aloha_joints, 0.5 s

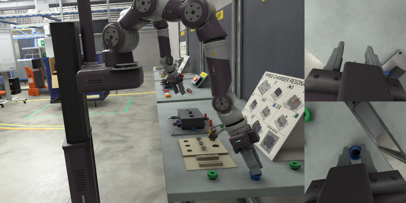R joints 41 55 39 77 -1 -16 0, 407 -485 37, 32 -27 -91, -64 -77 0, 26. L joints 24 43 24 107 0 -19 0, 450 360 134, 38 17 -91, 40 -92 0, 50. Torso joints 883. Base. Camera -23 -1097 410, 19 96 -21, 98 -21 -7
[0.415, 0.747, 0.424, 1.864, 0.000, -0.326, -0.001, 0.53, 0.710, 0.955, 0.685, 1.350, -0.016, -0.283, -0.002, 0.28, 0.883, 0.000, 0.000, 0.000]

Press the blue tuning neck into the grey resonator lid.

[0.416, 0.747, 0.424, 1.864, -0.002, -0.326, 0.000, 0.53, 0.652, 0.844, 0.731, 1.460, -0.004, -0.327, -0.009, 0.00, 0.883, 0.000, 0.000, 0.000]
